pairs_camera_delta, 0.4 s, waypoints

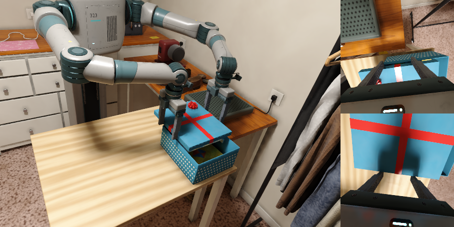R -11 67 1001, -13 82 56, 54 53 -66, 99. L 209 7 1130, -12 82 57, 54 53 -66, 99. Base. Camera 765, 12 -82 -56

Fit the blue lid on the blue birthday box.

R: position x=+34 y=+32 z=-27 rotation rx=-0.1 ry=+1.0 rz=-0.7 | L: position x=+23 y=+35 z=-32 rotation rx=-0.9 ry=+0.1 rz=+0.3 grip=-1 | base forward=+0 left=+0 turn_left=+0.0
